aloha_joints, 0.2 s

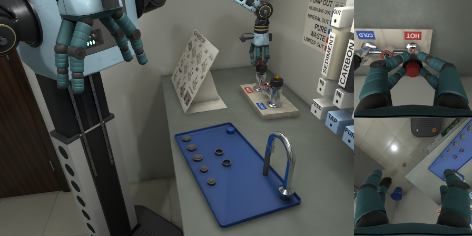R joints -21 134 46 119 -47 83 143, 366 -187 445, 0 0 -100, 0 100 0, 112, tips 19 -66 131, 19 66 131, -19 66 131, -19 -66 131. L joints 17 102 -58 71 -62 58 98, 273 686 162, -1 0 -100, -69 72 0, 12, tips 19 15 129, 19 -13 128, -19 -21 130, -19 21 131. Torso joints 828. Base. Camera 717 -435 586, -56 66 -51, 79 61 -7
[0.303, 1.787, -1.020, 1.231, -1.076, 1.011, 1.705, 0.10, 0.019, 0.015, 0.129, 0.019, -0.013, 0.128, -0.019, -0.021, 0.130, -0.019, 0.021, 0.131, -0.373, 2.342, 0.811, 2.080, -0.816, 1.456, 2.491, 1.00, 0.019, -0.066, 0.131, 0.019, 0.066, 0.131, -0.019, 0.066, 0.131, -0.019, -0.066, 0.131, 0.828, 0.000, 0.000, 0.000]

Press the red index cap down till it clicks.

[0.305, 1.799, -1.020, 1.243, -1.072, 1.013, 1.708, 0.08, 0.019, 0.021, 0.132, 0.019, -0.021, 0.131, -0.019, -0.021, 0.131, -0.019, 0.021, 0.132, -0.373, 2.341, 0.810, 2.081, -0.817, 1.456, 2.490, 1.00, 0.019, -0.066, 0.131, 0.019, 0.066, 0.131, -0.019, 0.066, 0.131, -0.019, -0.066, 0.131, 0.828, 0.000, 0.000, 0.000]
